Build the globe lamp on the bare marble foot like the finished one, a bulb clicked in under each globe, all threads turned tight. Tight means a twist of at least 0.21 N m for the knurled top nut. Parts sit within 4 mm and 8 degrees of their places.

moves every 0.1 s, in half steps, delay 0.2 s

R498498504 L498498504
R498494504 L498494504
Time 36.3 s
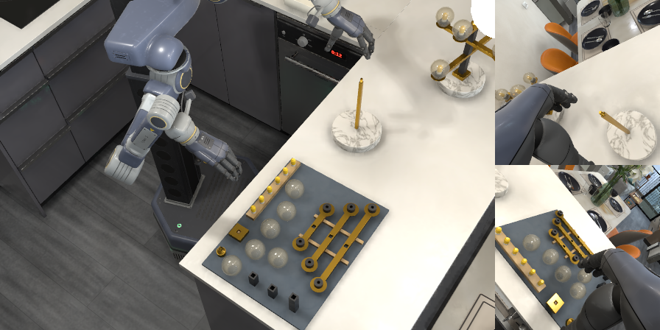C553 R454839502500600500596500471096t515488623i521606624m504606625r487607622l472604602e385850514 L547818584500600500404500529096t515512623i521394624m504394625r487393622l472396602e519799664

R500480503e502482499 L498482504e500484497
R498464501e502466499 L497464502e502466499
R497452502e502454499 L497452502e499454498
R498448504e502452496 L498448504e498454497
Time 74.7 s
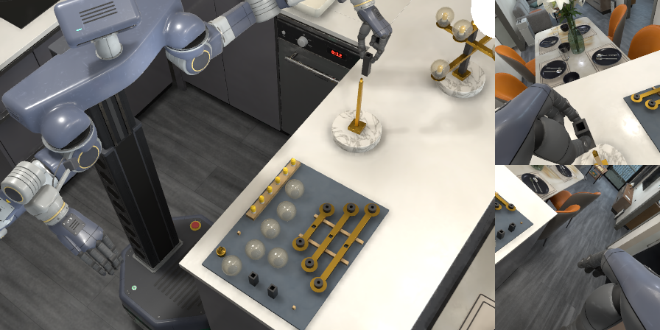C553 R392805420500600500586500448096t515488623i521606624m504606625r487607622l472604602e317810438 L561817575479593469417500556006t516468624i516439625m507455563r490457556l478458551e486807628

L496518501
L497518500
L497516500
L497514502e495502504
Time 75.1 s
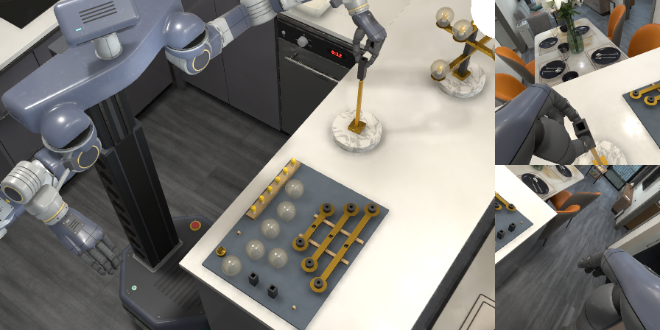C553 R392804420500600500586499448096t515488623i521606624m504606625r487607622l472604602e317810438 L558822576481593468418502557006t516468624i516439625m507455563r490457556l478458551e483812630

L497514502
L497512502
L497508500
hold
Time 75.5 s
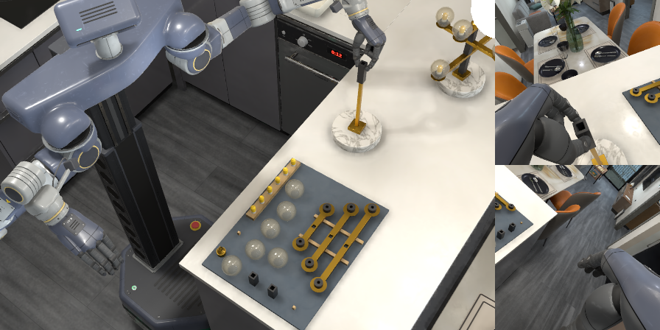C553 R392804420500600500586500448096t515488623i521606624m504606625r487607622l472604602e317810438 L558826576481593468418502557006t516468624i516439625m507455563r490457556l478458551e482814630

hold
hold
L498516501
L498536501
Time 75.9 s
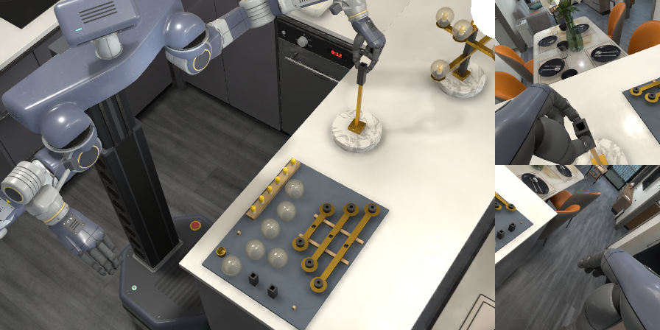C553 R392805420500600500586500448096t515488623i521606624m504606625r487607622l472604602e317810438 L558827576481593468418502557006t516468624i516439625m507455563r490457556l478458551e482814630

L497558502
L497570502
L498578501e483542498
L498580501e483536498
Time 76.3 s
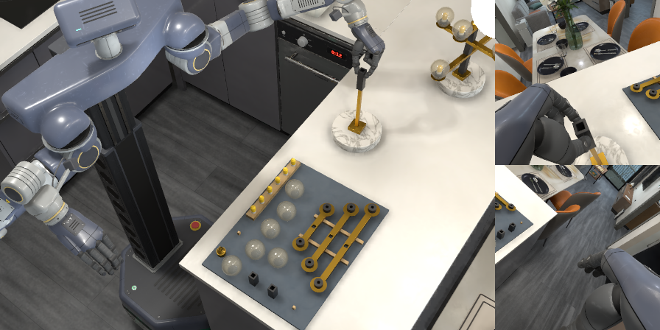C553 R392805420500600500586499448096t515488623i521606624m504606625r487607622l472604602e317810438 L558837576481593468418502557006t516468624i516439625m507455563r490457556l478458551e480822630

L497578502
L497578502
L498580501t501485495i502516494
L498578501
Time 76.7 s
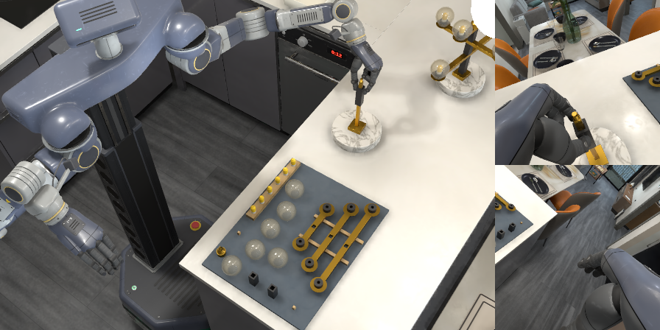C553 R392804420500600500586499448096t515488623i521606624m504606625r487607622l472604602e317810438 L558852576480593468418502557006t517468624i516439625m507455563r490457556l478458551e477828629

L498568501500498500500e490528490
L498556501e491522492
L497542502e494518492
L497528502e498510494
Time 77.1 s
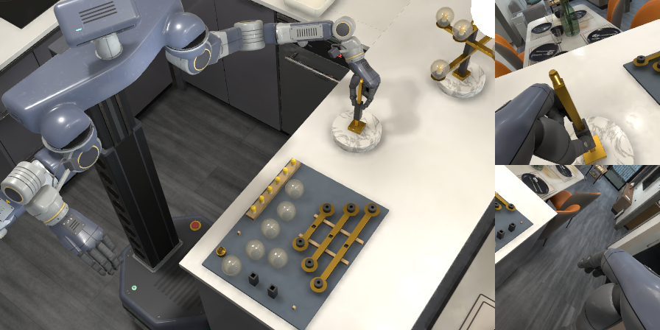C553 R392805420500600500586500448096t515488623i521606624m504606625r487607622l472604602e317810438 L558869576480593468417502556006t517468624i515439625m507455563r490457556l478458551e474837626

L498514501
L498504501
hold
hold
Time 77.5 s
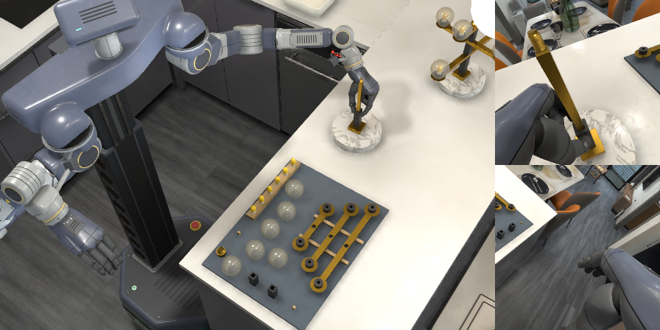C553 R392804420500600500586500448096t515488623i521606624m504606625r487607622l472604602e317810438 L558876576481593468417502556006t516468624i515439625m507455563r490457556l478458551e473839625

Lt500489497i502512496
Lt500496499i501504499
Lt500501500i500499500
Lt500502500i500498500
Lt500503500i500497500
Lt500504500i500496500
Lt499505500i499494500m500501505r500502504l501502503
Lm500502507r500501504l500501503
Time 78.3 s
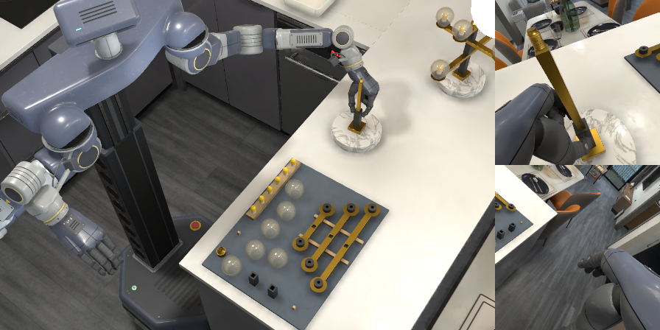C553 R392805420500600500586499448096t515488623i521606624m504606625r487607622l472604602e317810438 L558876576481593468417502556011t516471624i516435625m507455563r490457556l478458551e473839625

Lt499503500m500501507r500502507l500501504
Li500499500m500500505r500501504
L498494501m500499504r500499503l501502504
L498468501m500500502r500500502
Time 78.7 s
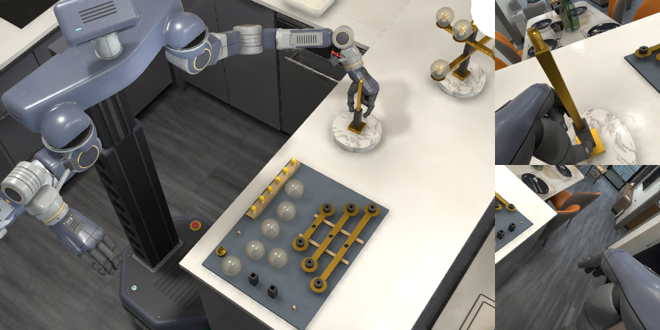C553 R392804420500600500586499448096t515488623i521606624m504606625r487607622l472604602e317810438 L558876576481593468417502556018t516476624i515430625m507457570r490459562l478459555e473839625

L498436501m500500502r500501503l501501503
L498410501e515460516
L497396500e519450518
L497390500e521448514
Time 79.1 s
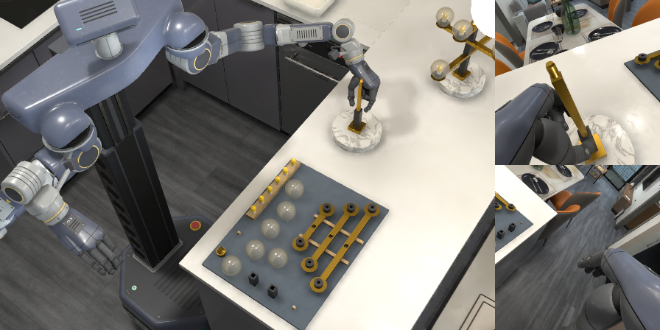C553 R392805420500600500586500448096t515488623i521606624m504606625r487607622l472604602e317810438 L558867577481593468417502556018t515477624i515429625m507457573r490460565l479461559e474837626

L497390500e523444510
L497390500e523442507
L498396497t500501500e524442505
L496424472t500496499i501505499e523456497
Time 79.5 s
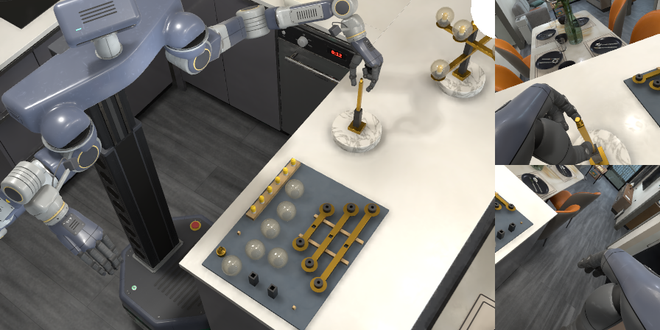C553 R392804420500600500586499448096t515488623i521606624m504606625r487607622l472604602e317810438 L558843576481593468417502556018t515477624i515429625m507457574r490460566l479461559e478826629

L494460446498502501500t500499500i500501500e521478489
L491502423t500496499i500505499m499500500e519504483
L492534410t500490499i501510498m500500497r500500497l500499498e519520478
L492550405t500501501i500499501m500499500r500500501l500500501e518528474
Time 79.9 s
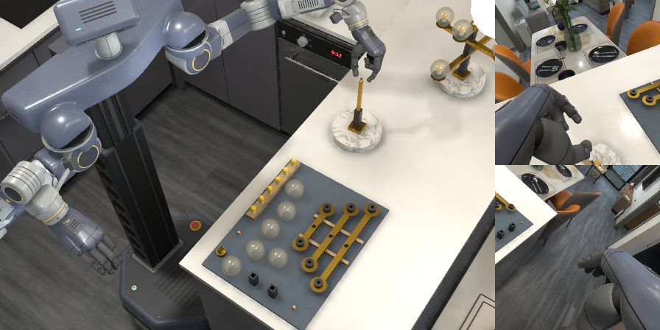C553 R392804420500600500586499448096t515488623i521606624m504606625r487607622l472604602e317810438 L558830568480593468418502557016t515475624i515432625m507457574r490460566l479461559e483816629

L492550405500500500500r500500501l500500501e520528470
L491550406500502500500i499494501m500500502e523524467
L491550406e525522463
L491550406e525520460
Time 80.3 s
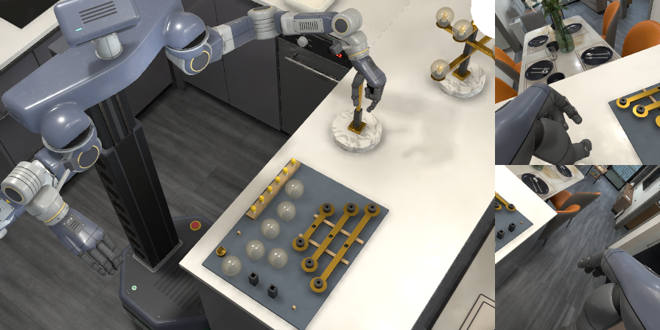C553 R392805420500600500586500448096t515488623i521606624m504606625r487607622l472604602e317810438 L556840547479593468418501557015t515474624i515432626m507456574r490460566l478461559e487821623

L491550406e525518458
L491550406500500500500e527516454
L491550406
L491548406
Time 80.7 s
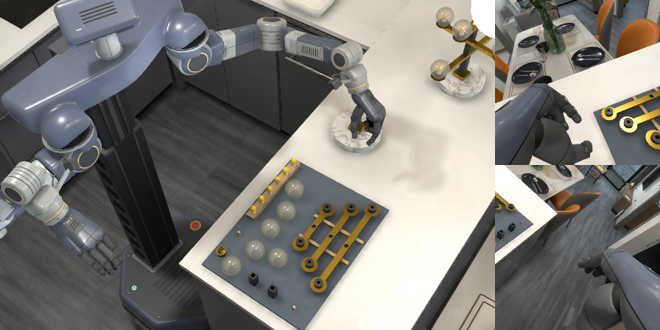C553 R392805420500600500586499448096t515488623i521606624m504606625r487607622l472604602e317810438 L554852527479593469418501558016t515475624i515431625m507457574r490460566l478461560e492826615

L491548406500502500500
L492550408e524510436
L492550408e522510433
L491550406e521508429
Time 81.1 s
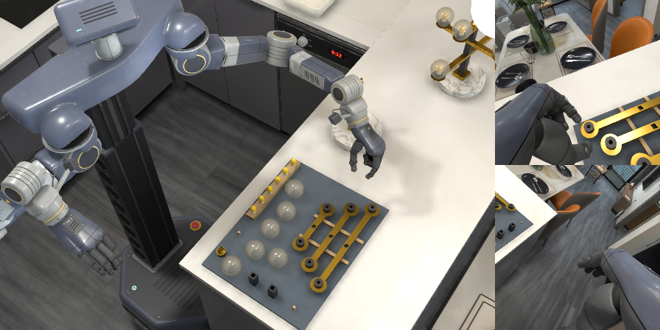C553 R392805420500600500586499448096t515488623i521606624m504606625r487607622l472604602e317810438 L552863506478593469419500559016t515475624i515431625m507457574r490460566l478461560e498829602

L491548406
L493546409
L493544415500502500500
L494536429
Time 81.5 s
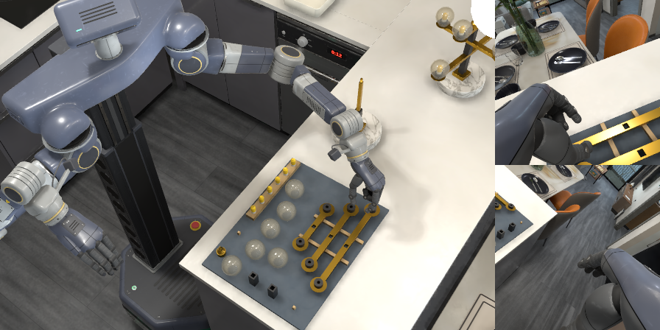C553 R392805420500600500586499448096t515488623i521606624m504606625r487607622l472604602e317810438 L551874485478593470419500559016t515475624i515431625m507457574r490460566l478461560e502831587

L494526449
L496514475
L499502496
hold
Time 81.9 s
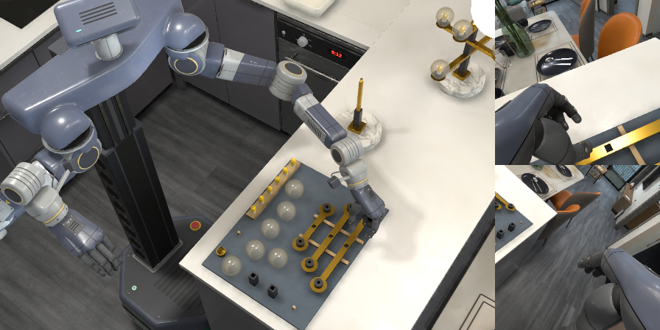C553 R392805420500600500586500448096t515488623i521606624m504606625r487607622l472604602e317810438 L549882470477593470420499560016t515475624i515431625m507457574r490460566l478461560e503833572

hold
hold
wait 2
L500500503
hold
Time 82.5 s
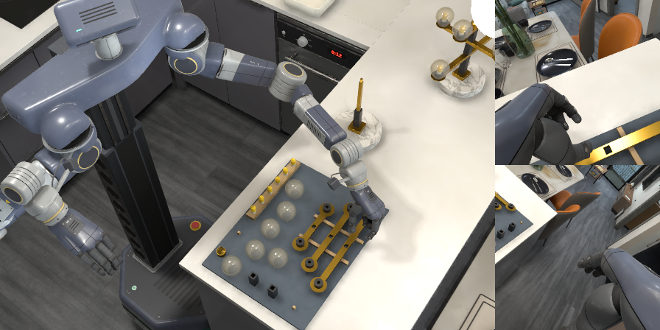C553 R392805420500600500586499448096t515488623i521606624m504606625r487607622l472604602e317810438 L550882470477593470420500560016t515475624i515431625m507457574r490460566l478461560e503833571

L500498503
hold
L500498503
L490508500
L473526498e495510504
L461542495
L455548494
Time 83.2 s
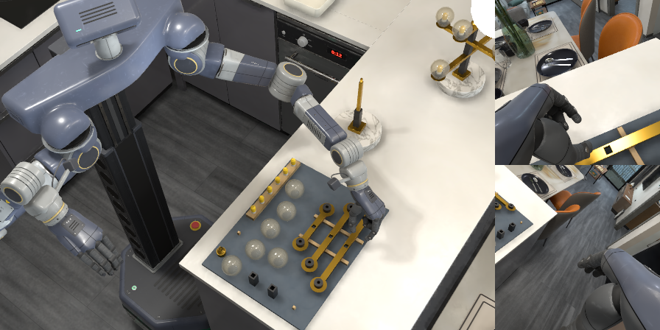C553 R392805420500600500586499448096t515488623i521606624m504606625r487607622l472604602e317810438 L549882470477593470420500560016t515475624i515431625m507457574r490460566l478461560e502833571

L465544497
L483536498
L496524501
hold
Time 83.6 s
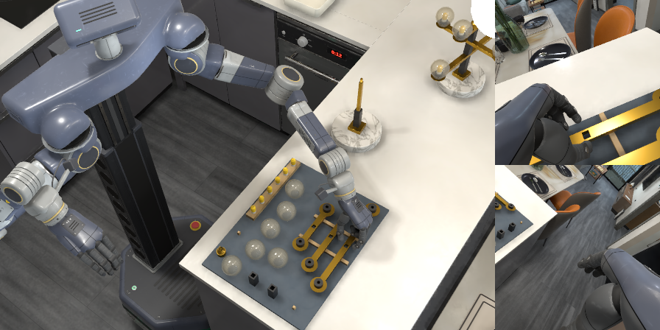C553 R392805420500600500586499448096t515488623i521606624m504606625r487607622l472604602e317810438 L541892469478593470420500560016t515475624i515431625m507457574r490460566l478461560e500838572

hold
Lt500495500i500504500
Lt500494500i500505500
Li500505500
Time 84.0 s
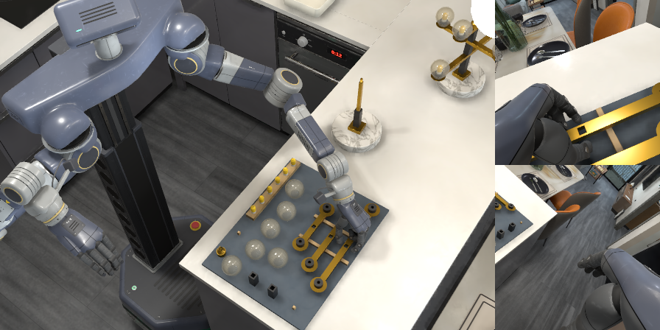C553 R392805420500600500586500448096t515488623i521606624m504606625r487607622l472604602e317810438 L541895469477593470420500560016t515475624i515431625m507457574r490460566l478461560e499840572

L498500501t499496500i500505500
Lt499496500i500505500
Lt500496500i501505500
Lt501494498i501506498
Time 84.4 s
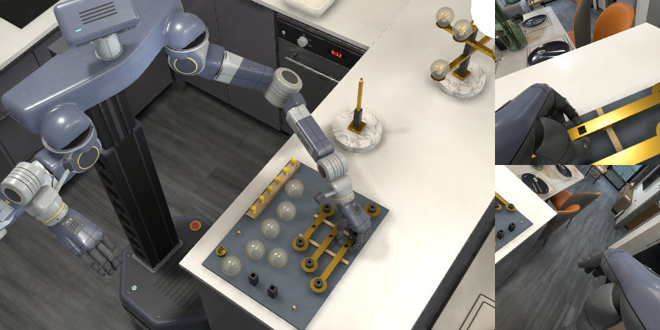C553 R392805420500600500586499448096t515488623i521606624m504606625r487607622l472604602e317810438 L541895469477593470420500560008t515469624i515437625m507457574r490460566l478461560e499840572

Lt502481493i503519493m500500497r500500498l501500498
Lt504470486i506529485r500500497
Lt504467484i506532483m500500497r500500497l501500497
Li507532483m500500497r500500497
Lt504467485m500500497r500500497l501500497
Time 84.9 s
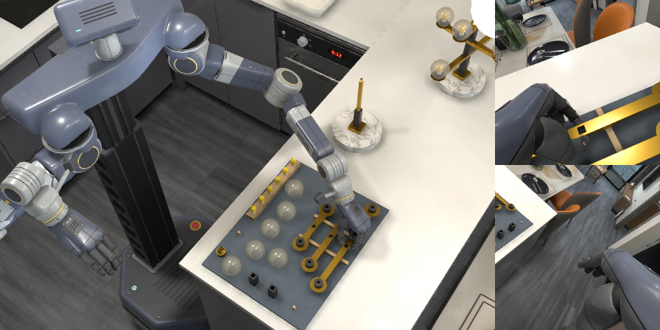C553 R392805420500600500586499448096t515488623i521606624m504606625r487607622l472604602e317810438 L541895469477593470420500560003t515467624i516440625m507457572r490460564l479461558e499840572

Lm500500497r500500497
Lm500500497r500500497l500500498
Lm500500497r500499497l500500498
hold
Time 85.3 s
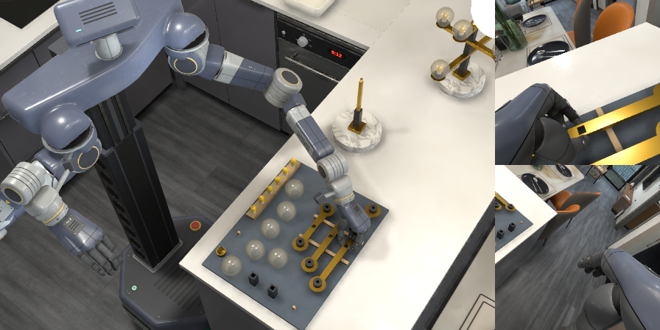C553 R392805420500600500586499448096t515488623i521606624m504606625r487607622l472604602e317810438 L541895469477593470420500560003t515467624i516440625m507456568r490460561l479461555e499840572

Lm500500497r500499498l500499498
L498492504
L498468504
L502440509499498498500m500499499r500499499l500499499e514474515
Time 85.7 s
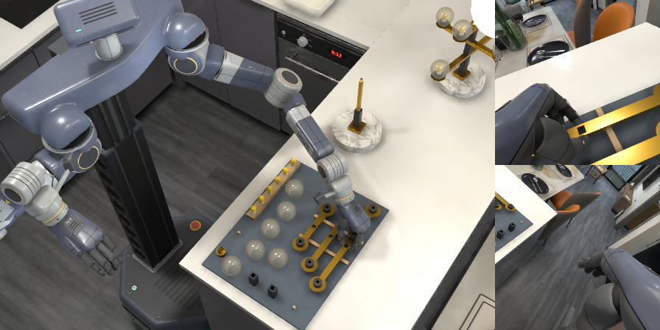C553 R392805420500600500586499448096t515488623i521606624m504606625r487607622l472604602e317810438 L541895469477593470420500560003t515467624i516440625m507456565r490459558l479461552e499840572

L504426532e516470533
L508426560
L513434579r499498499l500499500
L516440589
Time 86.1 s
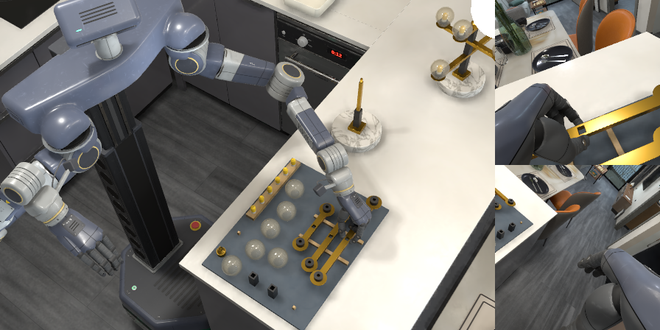C553 R392805420500600500586500448096t515488623i521606624m504606625r487607622l472604602e317810438 L541883473478593469419501559004t515467624i516440625m507455563r490458556l478459551e501835580

L515444592e492482569
L515444592e491478567
L515444592501498502500
L515442592
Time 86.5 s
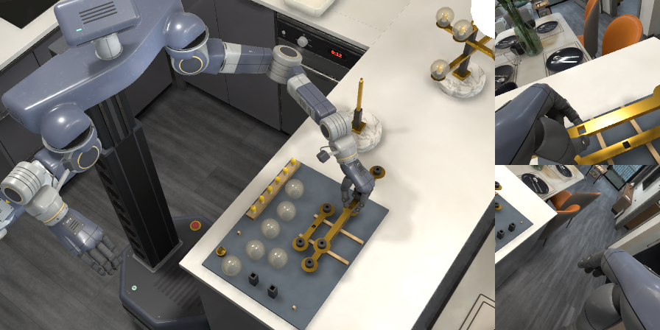C553 R392804420500600500586499448096t515488623i521606624m504606625r487607622l472604602e317810438 L545871492479593469419501559004t515467624i516440625m507455563r490457556l478458551e499832595

L512442591
L515442592e481476555
L515444592500500500500
L514444590
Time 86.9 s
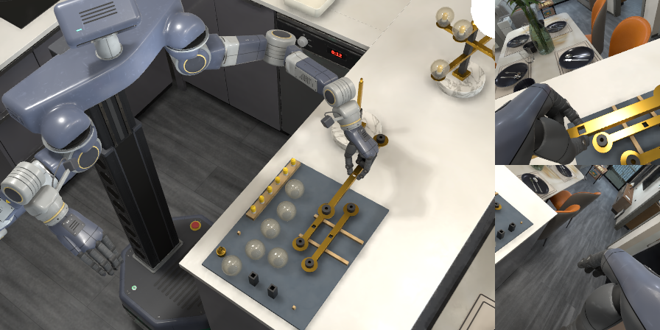C553 R392805420500600500586500448096t515488623i521606624m504606625r487607622l472604602e317810438 L548860509479593469418500558004t515467624i516440625m507455563r489457556l478458551e496829605

L514444590
L515442592500498500500e482476536
L514444590e482472536
L514444590e484470532
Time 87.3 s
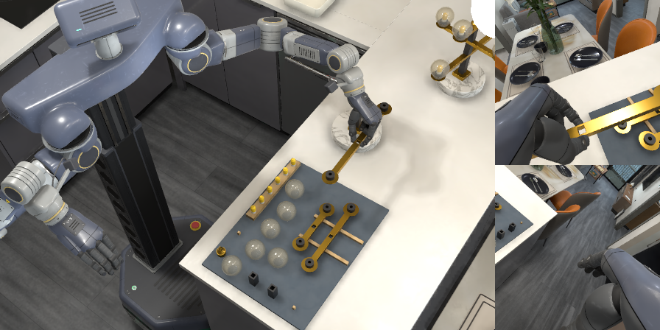C553 R392805420500600500586499448096t515488623i521606624m504606625r487607622l472604602e317810438 L552848529479593469418501558004t515467624i516440625m507455563r489457556l478458551e492825616

L514444590e487472525
L514442590e487470523
L515446592500498500500e489468521
L514452593e491472517
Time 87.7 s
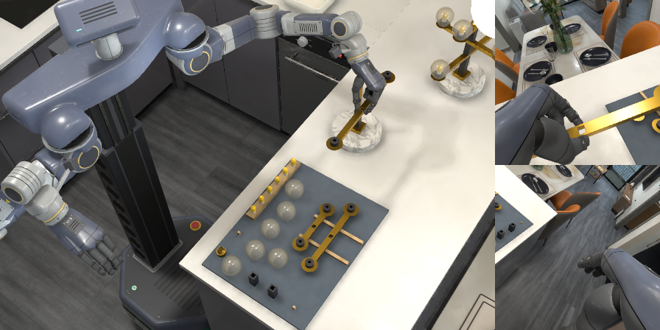C553 R392804420500600500586499448096t515488623i521606624m504606625r487607622l472604602e317810438 L556835551479593469418501557004t515467624i516440625m507455563r490457556l478458551e487817624

L515464595e491476515
L514478590e490482513
L508502562
L502520529
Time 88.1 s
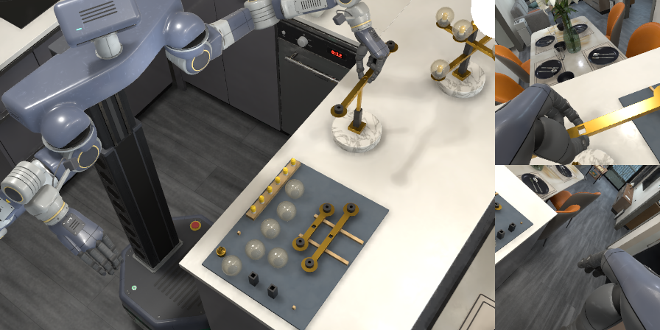C553 R392804420500600500586499448096t515488623i521606624m504606625r487607622l472604602e317810438 L560826568480593469417501556004t515467624i516440625m507455563r489457556l478458551e485813627

L499520508
hold
hold
Lt506467484i506531484
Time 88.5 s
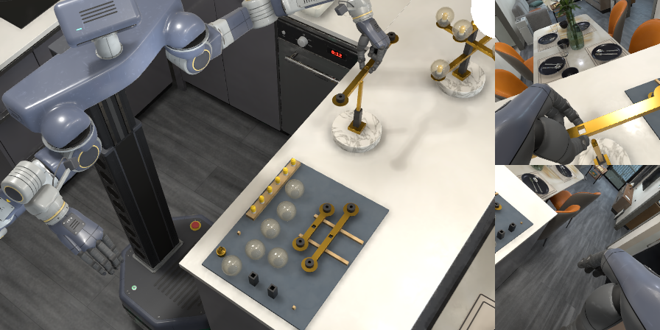C553 R393804420500600500586499448096t515488623i521606624m504606625r487607622l472604602e317810438 L561829577479593468417501556004t515467624i516440625m507455563r489457556l478458551e484814629

hold
hold
hold
L496496498
